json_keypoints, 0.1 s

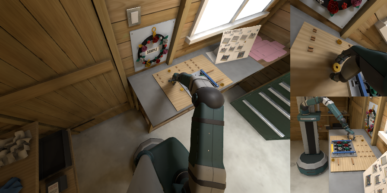R 458 590 830, 0 -1 -100, 57 82 0, 43, tips 15 18 124, 24 76 126, 7 76 125. Base. Head 63 63. Camera -31 230 1585, 21 41 -89, 89 -45 0
{"arm": {"points": [457.4, 590.6, 949.9, 439.5, 564.0, 830.1, 475.7, 615.9, 829.8], "thumb": [15.1, 17.6, 123.9], "index": [23.5, 75.6, 125.7], "middle": [6.5, 76.2, 125.3]}, "base": [0.0, 0.0, 0.000], "head": [1.099, 1.098]}

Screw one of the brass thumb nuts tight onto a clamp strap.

{"arm": {"points": [457.2, 590.8, 950.0, 442.5, 568.3, 830.1, 472.8, 611.6, 829.9], "thumb": [15.1, 22.5, 124.9], "index": [23.5, 69.7, 125.7], "middle": [6.5, 71.2, 125.2]}}
